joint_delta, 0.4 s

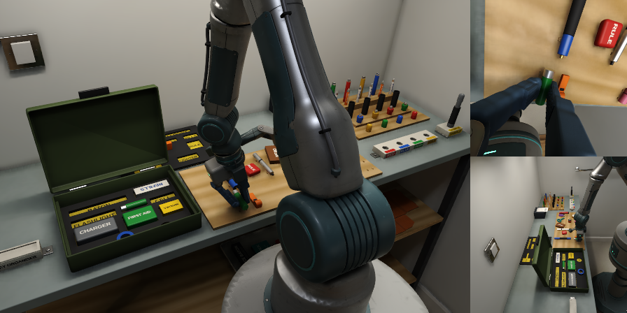R joints 0 33 132 -48 22 -133, 420 -65 896, 0 -27 -96, -2 -96 27, 15. Torso joints 244. Base. Camera -265 309 1572, 73 -37 -57, -44 -90 2

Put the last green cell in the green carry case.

R461467409784638505494 B500500500
